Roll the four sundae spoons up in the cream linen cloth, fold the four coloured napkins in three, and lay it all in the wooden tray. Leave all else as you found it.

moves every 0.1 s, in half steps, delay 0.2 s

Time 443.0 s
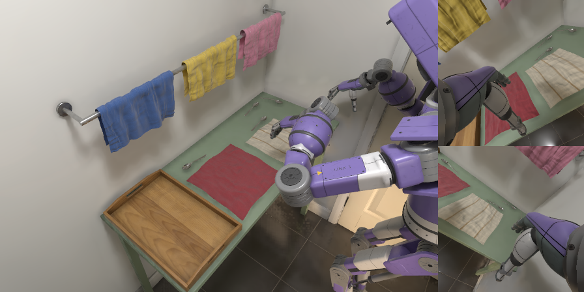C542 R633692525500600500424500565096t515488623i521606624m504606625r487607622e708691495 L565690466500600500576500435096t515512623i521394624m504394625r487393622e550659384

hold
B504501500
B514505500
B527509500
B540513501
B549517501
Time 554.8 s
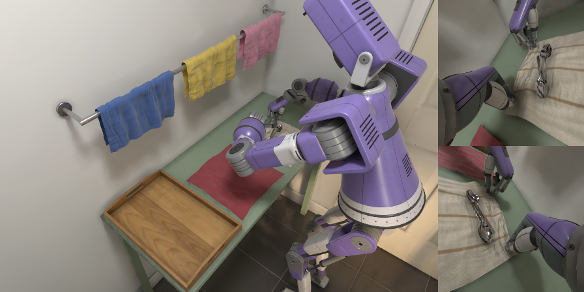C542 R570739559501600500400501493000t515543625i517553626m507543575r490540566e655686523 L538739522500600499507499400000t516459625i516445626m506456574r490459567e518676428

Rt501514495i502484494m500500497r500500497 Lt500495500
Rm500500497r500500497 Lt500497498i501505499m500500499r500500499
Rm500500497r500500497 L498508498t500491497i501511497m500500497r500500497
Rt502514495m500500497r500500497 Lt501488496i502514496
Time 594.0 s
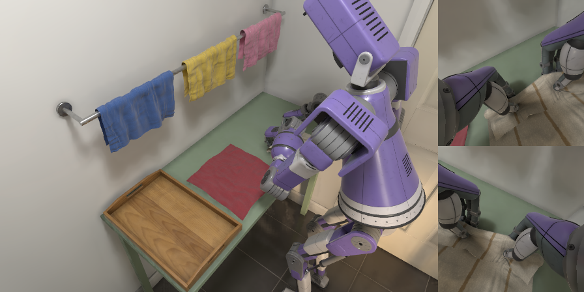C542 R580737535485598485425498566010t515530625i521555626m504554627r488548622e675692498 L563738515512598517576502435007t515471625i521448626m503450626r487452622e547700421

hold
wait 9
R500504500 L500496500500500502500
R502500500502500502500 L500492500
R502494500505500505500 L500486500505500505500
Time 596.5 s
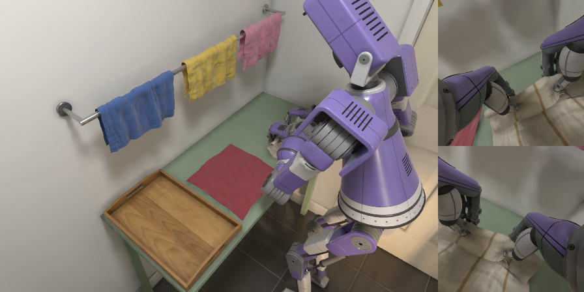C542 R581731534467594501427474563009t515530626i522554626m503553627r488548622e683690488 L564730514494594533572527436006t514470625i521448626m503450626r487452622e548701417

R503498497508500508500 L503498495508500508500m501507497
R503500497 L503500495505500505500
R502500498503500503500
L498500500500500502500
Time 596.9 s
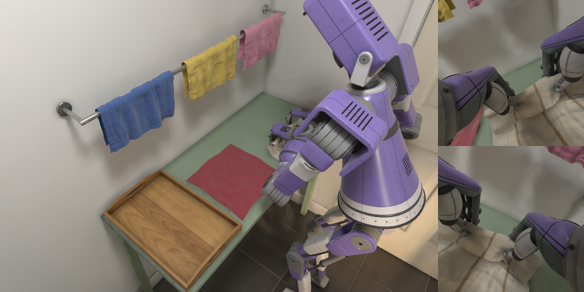C542 R581730534460592507429464561009t515530626i522554626m503553627r488548622e685690483 L564729514487591538570536439006t514470625i521448626m503449626r487451622e548702416

R500502500
L500500500
hold
hold
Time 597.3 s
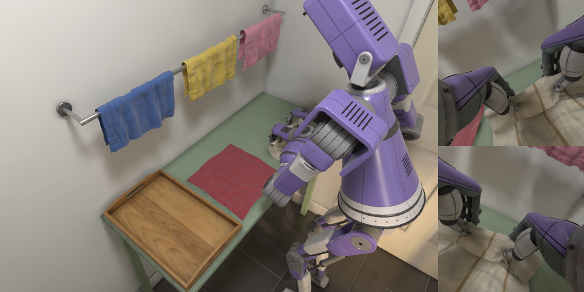C542 R582730534459591508430463560009t515530626i522554626m503553627r488547622e685690482 L564729514486591539570538439006t514470625i521448626m503450626r487451622e548702415

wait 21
R502500500500500502500 L500500498502498500500
R502498498503500503500 L502500498502498502500
R503498497505500503500 L503498497503500503500
R505498497505500505500 L503498497505500505500
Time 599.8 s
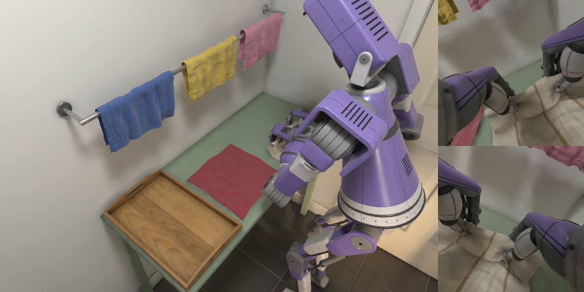C542 R582730533458590508430462560009t515530626i522554626m503553627r488547622e686690482 L565729514485590540570538439006t514470625i521448626m503450626r487451622e548702415

R505498497506500507500 L505500497506500507500
R505498497508500508500 L505500495508500508500
R507498494508500508500 L505500495508500508500
R507500494508500510500 L507500494508500510500
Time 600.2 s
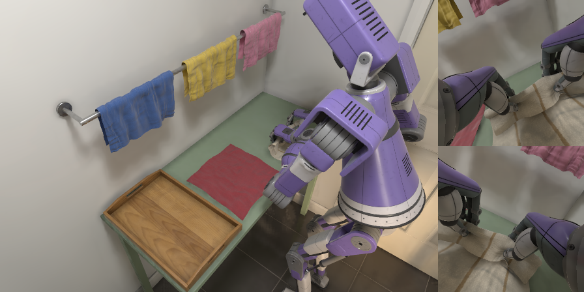C542 R582729533454588512432456559009t515530626i522554626m503553627r488547622e687689480 L565729513481588543568544441006t514470625i521448626m503450626r487451622e549702414

R507500494508500510500 L507500494508498510500
R507500494508500510500 L507500494508498510500
R507500494508500510500 L507500494508500510500
R507502494508500510500 L507500492508500510500
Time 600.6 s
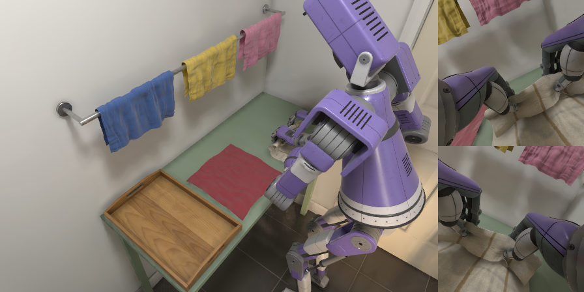C542 R584729532448583518435448556009t515530626i522554626m503553627r488547622e688688475 L566729512474583549564552444006t514470625i521448626m503450627r487451622e550703413

R507500494508500510500 L507502492508500508500
R509500494508500510500 L507502492510500508500e500500500
R509502494508500510500 L507502494510500510500
R507502494508502510500 L507502494508500510500
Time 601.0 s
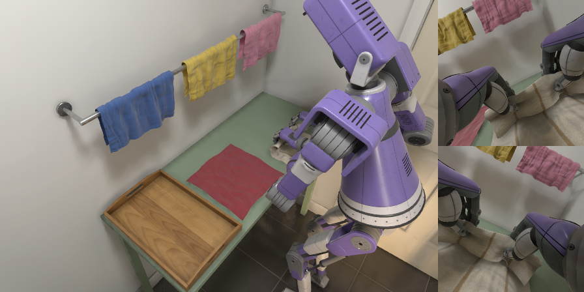C542 R585729531441578523440439552009t515530626i522554626m503553627r488547622e689687472 L568729511469578554560560448006t514470625i521448626m503450627r487451622e552704411

R507502494508502510500 L507502492508500510500
R507502494508500510500 L507502492508500510500
R509504494508500510500 L507502494508500508500
R509504494510500510500 L507502494508498508500
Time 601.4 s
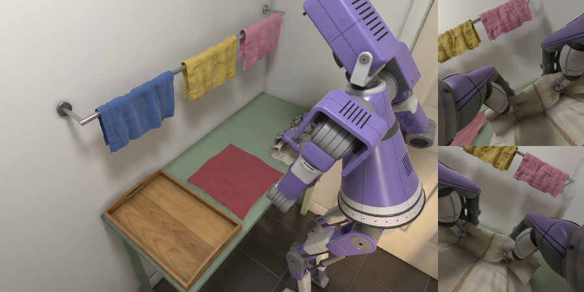C542 R586729530436571528445431548009t515530626i522554626m503553628r488547622e690687469 L569729510463571560555569452006t514470625i521448626m503450627r487451622e552704411

R507506494510500510500 L507504492508498510500
R507506494508500508500 L507506492508500510500
R509506494508500508500 L508508492508500510500
R510508492508500510500 L508508492508500510500
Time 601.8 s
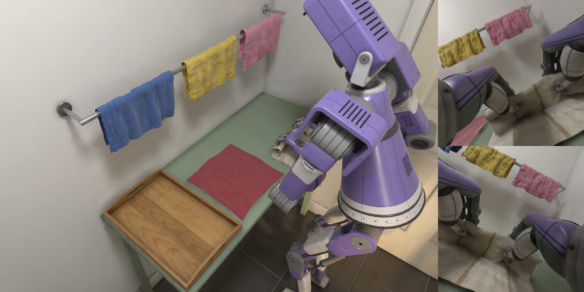C542 R588730528430564533451424543009t515530626i522554626m503553628r488547622e689687467 L570730509457564564549576457006t514470625i521448626m503450627r487451622e554704411

R510510492508500510500 L508508492508500508500
R508510492508500508500 L508510492508500507500
R508510492506500507500 L508510492508500507500
R509514494503500505500 L508512492505500505500
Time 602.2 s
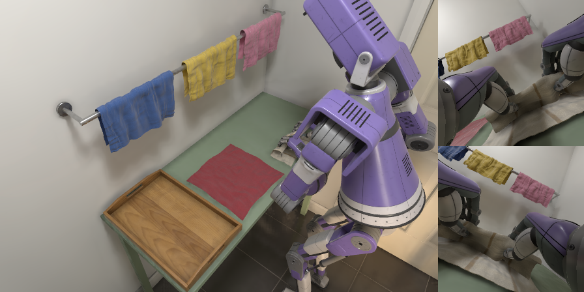C542 R589731527426556537457418538009t515530626i522554626m503553627r488547622e688688465 L572731507453557568544581462006t514470625i521448626m503450627r487451622e556705411

R509516494503500503500 L508516492503500503500
R505512497502500502500 L505512495
R503508497502500502500 L503506497500500502500
hold
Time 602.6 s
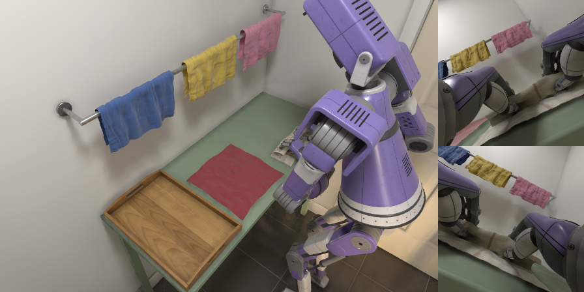C542 R591734525424553538459416535009t515530626i522554626m503553628r488547622e687689465 L574734506451553570540584465006t514470625i521448626m503450627r487451622e558705411

L500502500
hold
L500500500
hold
hold
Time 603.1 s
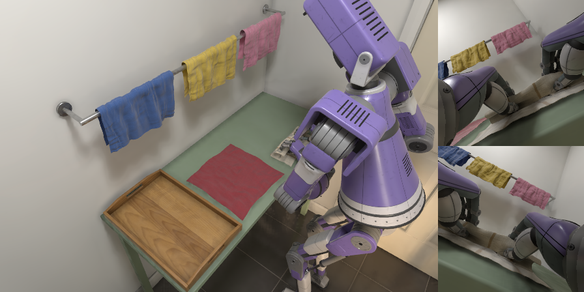C542 R591734525424552539460415535008t515530625i522554626m503553628r488548622e687689465 L574735505451552570540585465006t514470625i521448626m503450627r487451622e559705411

R498502502497500497500t501514496i499495498m501497497r499505501 L500500500499500496500t502486496i499504498m501501498r500497501
R498500502494500493500t500496500i500513501m500511500r498519503 L498498502494500493500t501504500i500485502m500487500r498480503
R498498502490500490500t500476500i501527501m500533499r498537501 L498496502492500490500t501524500i500466501m500468501r498465501
R498496500489500488500t500470500i499529500m501536499r500536499 L498498500489498488500t501531500i500464499m500462499r501463498
R498498500489500486500t500476499i499522499m501525498r502523497 L498498500489500486500r502477497
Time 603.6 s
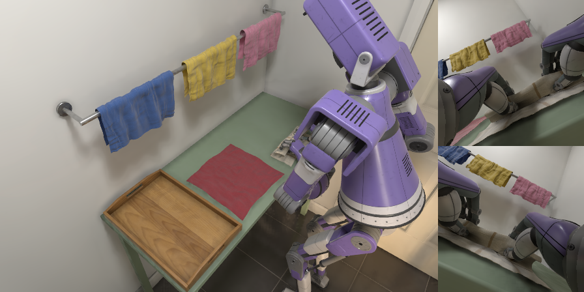C542 R591735525425554538458417536011t515531625i522558627m503556627r487555623e688688465 L574735505452555569542583463008t514468625i521445626m504446626r486445624e558705411

R498502502486500483500t500476498i499513498m501510498r502511498 L497502503486500485500t500522498i500490498r502489498e487498497
R495502505484500481500t499474497 L493502506484500483500t499523497r501496499
R495502505484500481500t499473497 L493502506484500483500t499524497
R495504505484500481500t498474497 L495502505484500481500t499524497
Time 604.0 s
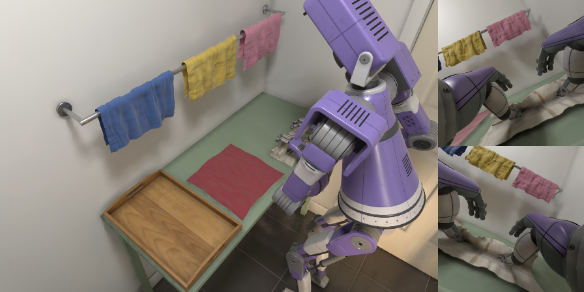C542 R591733526431564533450425543059t516516625i521589626m504592626r487590622e690686465 L574733506458564564550575457061t516485625i521409625m504409625r487409622e557705409

R495506505483500479500t498475496 L493504504482500481500t499523497
R495506505483500479500t498475496 L493506504482500481500t499521497
R497508503483500477500t498477495 L495506503481500480500t498519497
R497510503483500479500t498480495 L497508503481500480500t498517497e491498506
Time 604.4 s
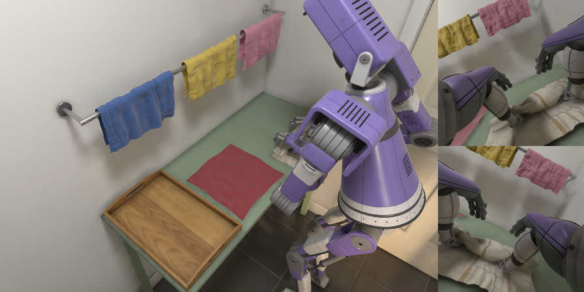C542 R589732527440576524441437551071t516506625i521592626m504592625r488592622e692685468 L572733507468576556559562449073t516496624i521408625m504408625r487407621e555705409

R497510505481500480500 L495508503482500481500t498514497
R497510505481500480500t498486496 L495508505482500481500t498510497
R497508503483500479500t497489496 L495508505481500480500t498505498
R497506503483500479500t498496498 L495506503484500481500t498499499
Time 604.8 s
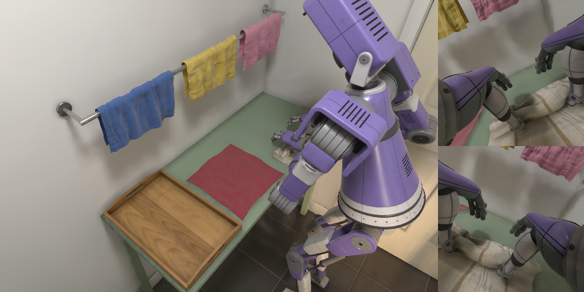C542 R589733527453587513433455558084t516493623i521592626m504592625r488592622e692685473 L572733507480587545568545442084t516507623i521408625m504408625r487407621e553704410

R495504505484500481500t498502500 L495504503484500481500t500492501
R493504506484500483500t500510503 L495504505484500481500t501489503
R493504506486500481500t501512504 L495504505486500481500t501491503e491494514
R495504503486500481500t502512503 L495504505486500483500
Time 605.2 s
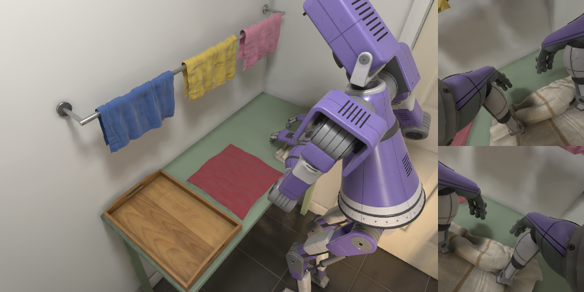C542 R589735528467594501427474563092t513485620i521592626m504592625r488592622e690687480 L571735508494594532573526437085t514508622i521408625m504408625r487407621e553704412

R496506501486500485500 L497506503486500485500t500497501
R498506502486500485500 L498506500486500485500t500498500
R500506502487500486500 L498506500487500486500
R500506500489500488500 L500506500489500488500
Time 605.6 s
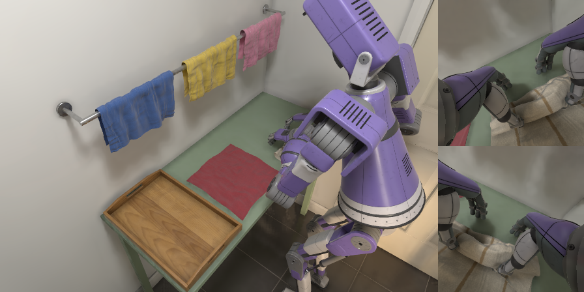C542 R588736528479597490425491565078t515499624i521592626m504592625r488592622e686688489 L571736508507597522575509435077t515500624i521408625m504408625r487407621e552703415

R500506500492500490500 L500506500492500490500
R500502500494500491500 L500502500494500493500
L500500500497500497500
hold
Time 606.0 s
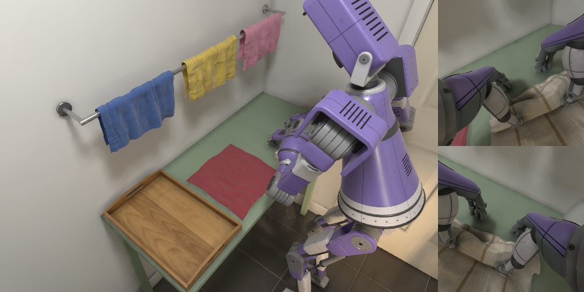C542 R588737528489598482425503566076t515501624i521592626m504592625r488592622e683689494 L571737508516598513576497435076t515499624i521408625m504408625r487407621e552703417

hold
R498500500 L498502500
R497500503500500502500 L497502503
R495500505 L495500505500500502500
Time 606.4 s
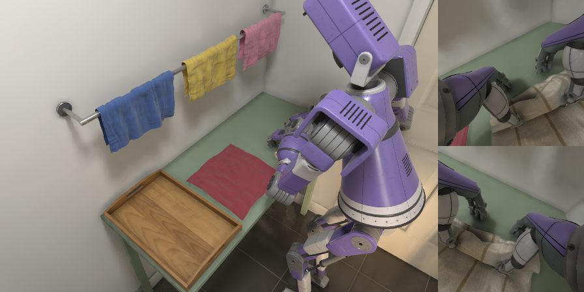C542 R588737528491598481425506566076t515501624i521592626m504592625r488592622e682689495 L571737508517598512576495435076t515499624i521408625m504408625r487407621e552703417

R493500506502500502500 L493498506
R493500506503500503500 L493500506503500503500
R492500508 L492500508
R492500508502500502500 L492500508502500502500
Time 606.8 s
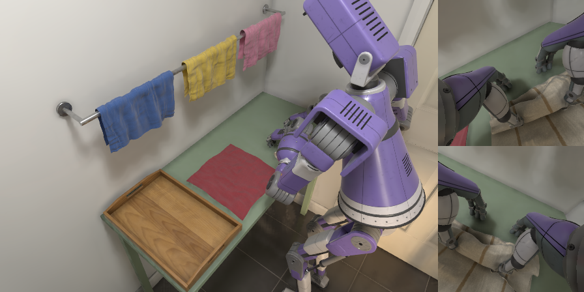C542 R587737529490598482425504566076t515501624i521592626m504592625r488592622e681689496 L570737509517598512576496435076t515499624i521408625m504408625r487407621e551702417

R492500508503500503500 L492500508502500502500
R491500506 L491502506503500503500
R491500506502500502500 L491500506503500503500
R492500508502500502500 L491500506
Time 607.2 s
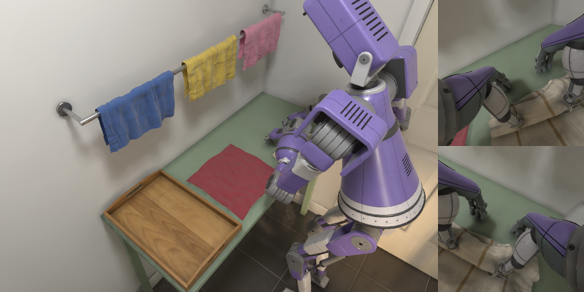C542 R585737531487598483425501566077t515501624i521592626m504592625r488592622e680690496 L568737511515598514576498435076t515499624i521408625m504408625r487407621e551702418

R493500508503500503500 L492500508502500502500e491496504
R495500505
R497500503 L497500503500500502500
Rt500501501
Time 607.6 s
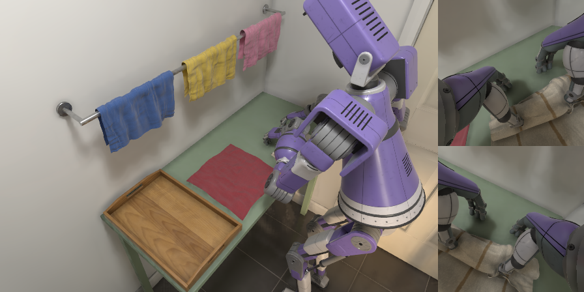C542 R584737532486598485425499566077t515500624i521592626m504592625r488592622e679691496 L566737512513598516576501435076t515499624i521408625m504408625r487407621e550701418

hold
hold
Rt500502500
hold
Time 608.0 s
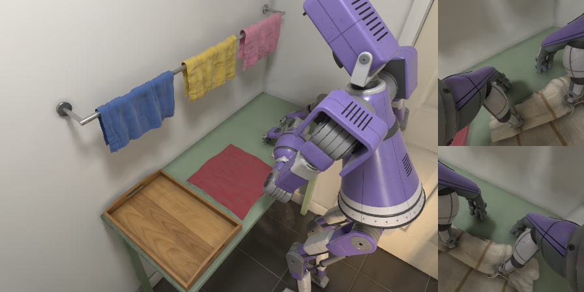C542 R583737533485598485425499566077t515500625i521592626m504592625r488592622e679691496 L566737513512598516576501435076t515499624i521408625m504408625r487407621e549701419

R498500500 L498500502
R497500503 L497500503
R493502506 L493500506
R491502506 L491502506
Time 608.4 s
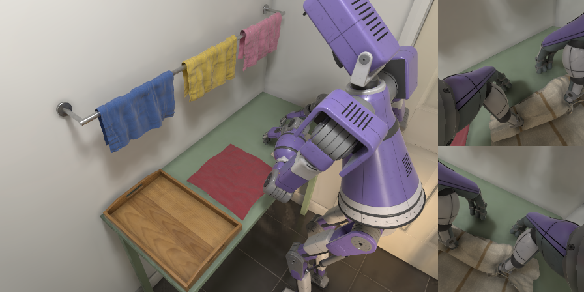C542 R583737533485598485425499566075t515502625i521592626m504592625r488592622e679691497 L566737513512598516576501435076t515499624i521408625m504408625r487407621e549701419

R492500508 L492500508
R492500508 L492500508
R492502508 L492500508
R492502508 L492500508
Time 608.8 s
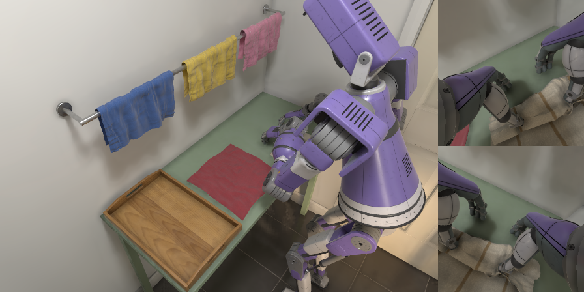C542 R581737534485598485425499566075t515502625i521592626m504592625r488592622e677692498 L564737514512598516576501434076t515499624i521408625m504408625r487407621e549701420

R491500506t500501500 L493500506
L495500503
R498502502
L498500500
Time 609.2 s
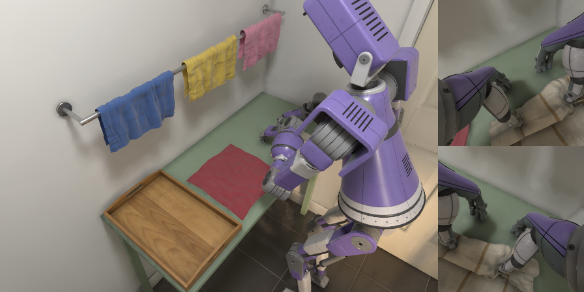C542 R580737535486598485425499566076t515501624i521592626m504592625r488592622e675692499 L562737516512598516576501435076t515499624i521408625m504408625r487407621e548700421

hold
hold
hold
hold
hold
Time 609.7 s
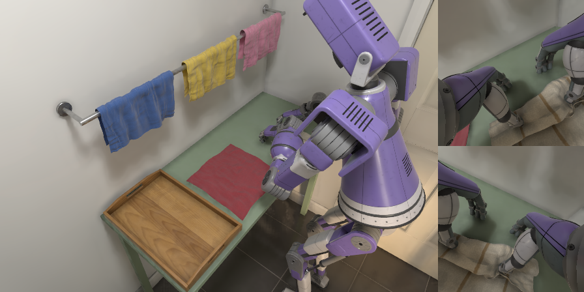C542 R579737536486598485425499566076t515501624i521592626m504592625r488592622e675692499 L562737516512598516576501435076t515499624i521408625m504408625r487407621e548700421

Rt499502500
Rt499504500i500498500m500497500r500498500 Lt500497500i500503500m500503500r500503500
R502502498t500506500i500496500m500495500r500496500 L504500499t500495500i500505500m500505500r500505500
R503502495m500495500 L505502497t500495500i500505500m500505500r500505500
R505502495t500506500i500496500m500495500r500496500 L507500494500500498500t500495500i500505500m500505500r500505500
R505502495498500500500t500506500i500496500m500495500r500496500 L505500495t500495500i500505500m500505500r500505500
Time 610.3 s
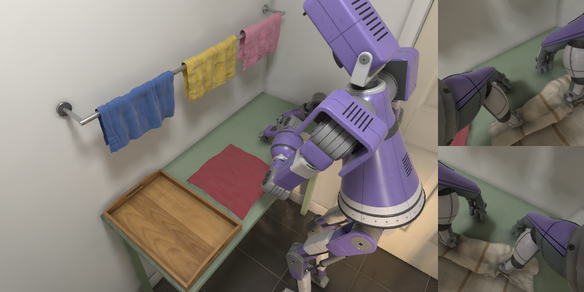C542 R580737536486598485425499566072t515503624i521590626m504590625r488590622e675692499 L562737516512598516576501435071t515496624i521411625m504410625r487410621e548700421

R505500495498500498500t500505500i500496500m500495500r500496500 L505500495t500495500i500505500m500505500r500505500
R505500497t500505500i500496500m500495500r500496500 L505502495t500495500i500505500m500505500r500505500
R505500497t500505500i500496500m500495500r500495500 L505500497498500498500t500495500i500505500m500505500r500505500
R505500495t500504500i500495500m500495500r500495500 L505500497t500496500i500505500m500505500r500505500
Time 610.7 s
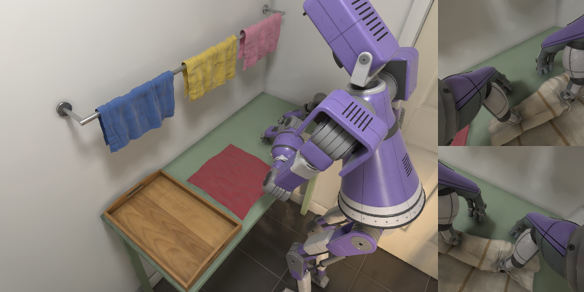C542 R581737534486598484425500566060t515509624i521585626m504583625r488585622e676692499 L563737515513598516576501435058t515490624i521417625m504417625r487416621e549701420

R505500495500500498500t500504500i500495500m500495500r500495500 L505500497t500496500i500505500m500505500r500505500
R507500494t500504500i500495500m500495500r500495500 L507502494t500496500i500505500m500505500r500505500
R507500494t500504500i500495500m500495500r500495500 L507500494500500498500t500496500i500505500m500505500r500505500
R505500497t500504500i500494500m500495500r500495500 L505500495t500496500i500505500m500505500r500505500
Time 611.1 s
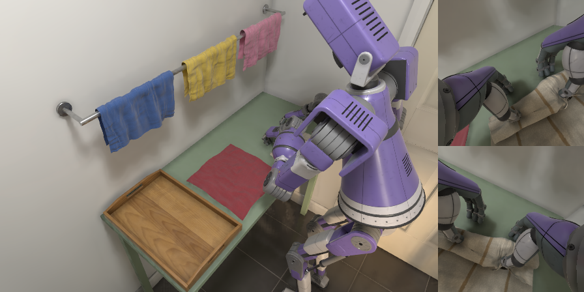C542 R582737533487598484425500566049t515514624i521579626m504577625r488579622e677692498 L565737514514598515576500435047t515485624i521424625m504423625r487423621e549701420

R505500497498500498500t500504500i500494500m500495500r500494500 L505500495t500496500i500505500m500505500r500505500
R505500495t500504500i500494500m500495500r500494500 L505500495498500500500t500496500i500505500m500505500r500505500
Rt500504500i500494500m500495500r500494500 Lt500496500i500505500m500505500r500505500
Rt500504500i500494500m500495500r500494500 Lt500496500i500505500m500505500r500505500
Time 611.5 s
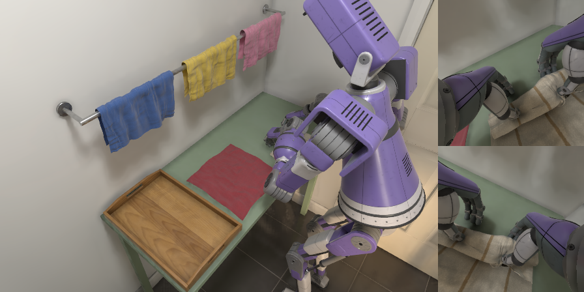C542 R583737532488598483425502566037t515519624i521572626m504571625r488573622e678691498 L566737512515598515576499435035t515480624i521430625m504430625r487429621e550701419

Rt500504500i500494500m500495500r500494500 Lt500496500i500505500m500505500r500505500
Rt500504500i500494500m500495500r500494500 Lt500495500i500505500m500505500r500505500
Rt500505500i500494500m500494500r500494500 Lt500495500i500505500m500505500r500505500
Rt500505500i500493500m500494500r500494500 Lt500495500i500505500m500505500r500505500
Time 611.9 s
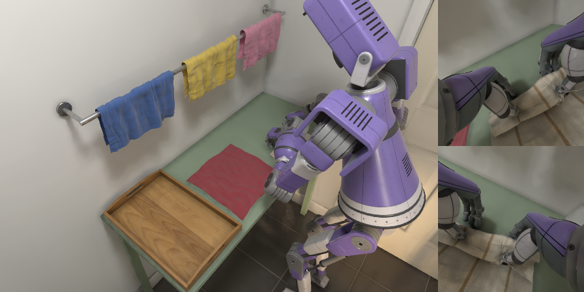C542 R584737532488598483425502566026t515523624i521565626m504564626r488565622e678691497 L566737512514598514576498435024t515476624i521436625m504436625r487435621e550701419

Rt499505500i500493500m500494500r500494499 Lt500495500i500505500m500505500r500505500
Rt499506500i500493500m500494500r500494499 Lt500495500i500506500m500505500r500505500
Rt499506500i500492499m500494499r500495500 Lt500495500i500506500m500505500r500505500
Rt500507500i500492498m500493499r500496500 Lt500495500i500506500m500505500r500505500
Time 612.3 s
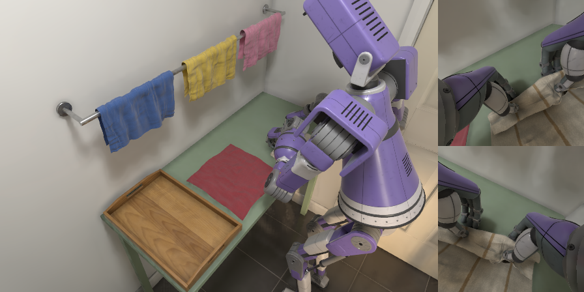C542 R584737532488598483425502566015t516528625i521557626m504558626r488557622e678691498 L566737512514598514576498435012t515470624i521443626m504442625r487442622e550701419

Rt500508499i500492498m500493499r500495500 Lt500494500i500506499m500506500r500505500
Rt500504499i500495499m500493499r500495500 Lt500494500i500506499m500506500r500505500
Rt500510498i499494498m500496498r500496500 Lt500493499m500505499r500505500
Rt500515496i499492497m500496497 Lt500493498m500503498
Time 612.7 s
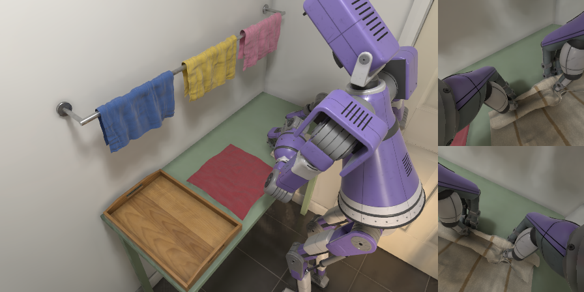C542 R583737532488598483425502566009t515529626i522553626m504553627r488551622e678691498 L566737512514598514576498435001t515465625i521449626m504448626r487448622e550701419

Rt501519495i498490496m500495496 Lt500488497i499507498m500504498
Rm500494497 Lt501484495i499509497m501505498
Lm501505498
hold
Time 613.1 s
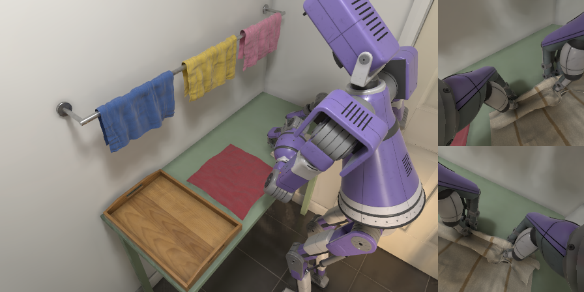C542 R583737532488598483425502566008t515529626i522552626m504553626r488548622e678691498 L566737512514598514576498435000t515465626i521450625m503450626r487453622e550701419

hold
hold
hold
hold
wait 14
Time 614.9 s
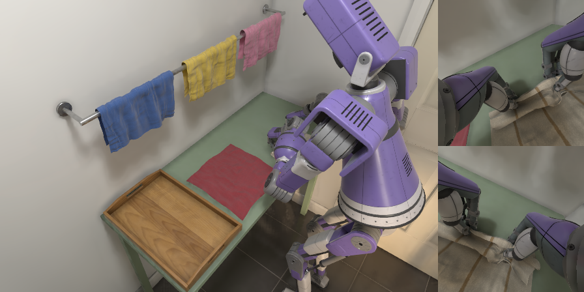C542 R583737532488598483424502566007t515530625i521552626m503553626r488548622e678691498 L566737512514598514576498435000t516465626i522451625m504450626r487453622e550701419

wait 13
Lt500488497i498506498
hold
hold
hold
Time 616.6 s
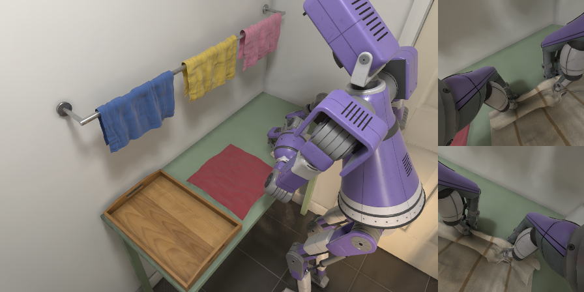C542 R584737532488598483424502566007t515530625i521552626m503552626r488548622e678691498 L566737512514598514576498435000t515465626i521451625m504450626r487453622e550701419

R498500502t501514496i500493498m501498498r499502500 L498502502t500491497i500503499m500501499r500497500
R495498505t500502498i501508501m500508499r499512501 L495502505t500503499i501490502m499488500r499489501
R493498506t500488499i500519501m500520501r498531502 L493500506t500517499i500478502m500475500r498473501
R493496506t500481500i500526499m500520500r499529500 L493498506t500522500i500472500m500473500r499472500
R495494505t500483500m501519499r501518498 L495494505t500518499i500478498m501482499r501481499
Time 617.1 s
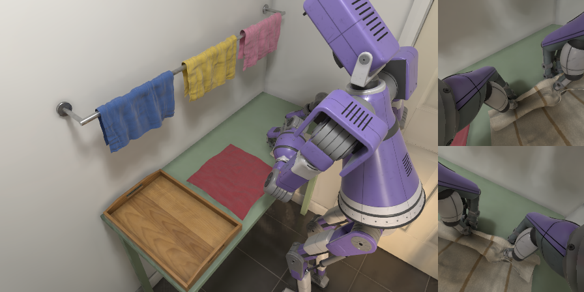C542 R583737533488598483425502566010t515531624i521556627m504557626r487556622e678691498 L566737513514598514576498435005t515465625i521447627m504444626r487445622e550701419

R495492505t500492500i500512498r502507498 L497492505i500488498m500492499r502490499e491494504
R495488503502500502500 L497488503502500500500
R497484503503500503500 L496484501503500503500t500501500
R500472500508500508500 L498470500508500508500
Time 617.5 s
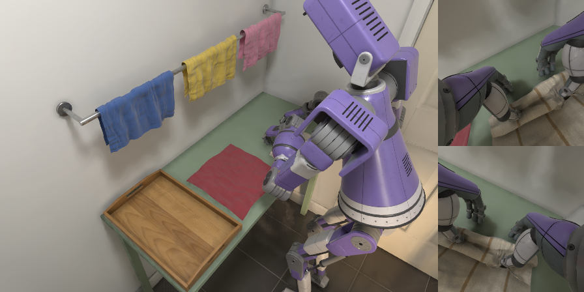C542 R582735534488598483425502566052t515513624i521580626m504580625r487580622e676691499 L564736514514598514576499435051t515486624i521420626m504420626r487420622e549701420

R504464499514500515500 L502458500512500516500
R508466498520500516500 L503462493513500522500
R512472499524502515500 L503470485512498526500
R522478506528504514500 L499478476510496528500
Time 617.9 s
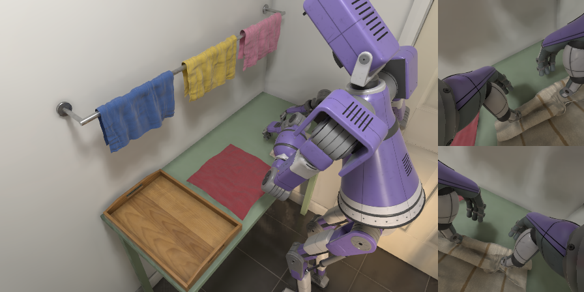C542 R582729534480598491425491565053t515513625i521581626m504580625r488581621e679690497 L564729514506598521575509435052t515487624i521420626m504420626r488419622e548700420

R531484510528504514500 L495484466509496531500e491502479
R535492511525502513500 L492492463508498527500
R533496511521502510500 L493496467507498521500
R520500508511500506500 L495500479503500512500
